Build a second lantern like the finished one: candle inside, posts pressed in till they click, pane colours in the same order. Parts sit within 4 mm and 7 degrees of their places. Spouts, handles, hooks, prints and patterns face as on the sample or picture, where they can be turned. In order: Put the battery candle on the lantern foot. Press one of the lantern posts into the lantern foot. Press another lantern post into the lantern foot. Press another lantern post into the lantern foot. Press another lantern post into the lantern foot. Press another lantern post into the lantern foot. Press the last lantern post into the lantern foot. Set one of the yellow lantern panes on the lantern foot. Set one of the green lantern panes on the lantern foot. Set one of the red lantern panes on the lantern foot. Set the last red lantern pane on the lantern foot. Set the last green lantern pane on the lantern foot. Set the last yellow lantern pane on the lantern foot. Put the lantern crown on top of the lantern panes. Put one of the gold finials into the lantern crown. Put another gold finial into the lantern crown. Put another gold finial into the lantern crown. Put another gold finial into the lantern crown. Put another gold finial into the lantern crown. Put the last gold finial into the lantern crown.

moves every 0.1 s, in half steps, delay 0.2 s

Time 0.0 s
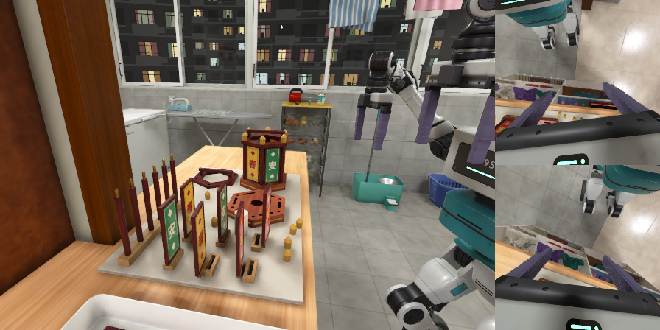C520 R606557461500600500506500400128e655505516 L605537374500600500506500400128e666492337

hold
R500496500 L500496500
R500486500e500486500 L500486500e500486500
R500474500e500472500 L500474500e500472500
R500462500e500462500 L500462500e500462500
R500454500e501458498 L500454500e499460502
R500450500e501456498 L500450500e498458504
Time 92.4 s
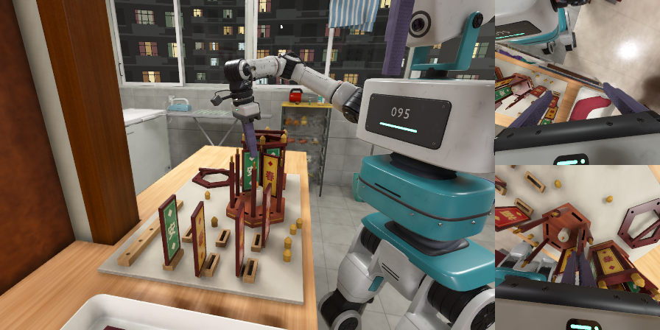C520 R506564446520598507465500594007e538493501 L558500329500600500530500404128e617462293

R493502519
R495502509
R499506502
R500510500
R500512500
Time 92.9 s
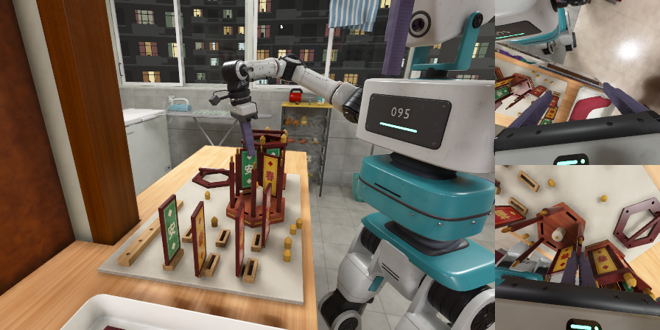C520 R505565451520598507465500594007e539495504 L558500329500600500530500404128e617462293

R500514500
R500516500e495516504
R500514500
R500510500
R500506500
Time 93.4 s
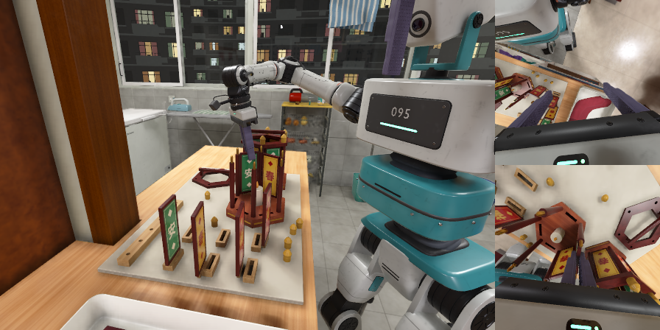C520 R505569451520598507465500594007e538497504 L558500329500600500530500404128e617462293

hold
hold
R500500500500500500517
hold
hold
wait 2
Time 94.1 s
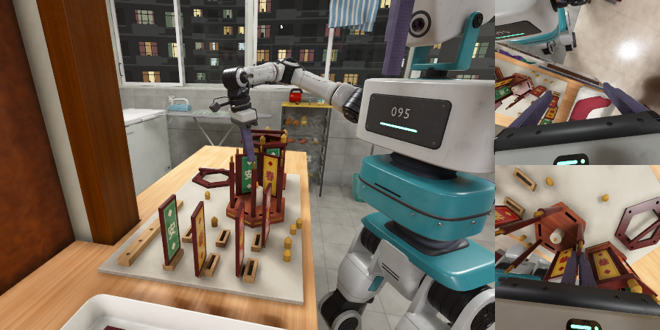C520 R505569451520598507465500594024e538498504 L558500329500600500530500404128e617462293

hold
R500498500
R498484499
R497464496500498500500
R496434489498486504500
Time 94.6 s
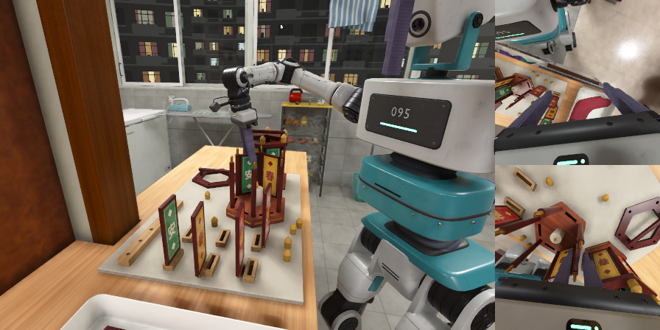C520 R505569451520598507465500594024e538497504 L558500329500600500530500404128e617462293

R497414479495474504514
R501416453495466506500
R508434428495464506500
R513460408495462504500e482460444
R516482398494462504500e478466437
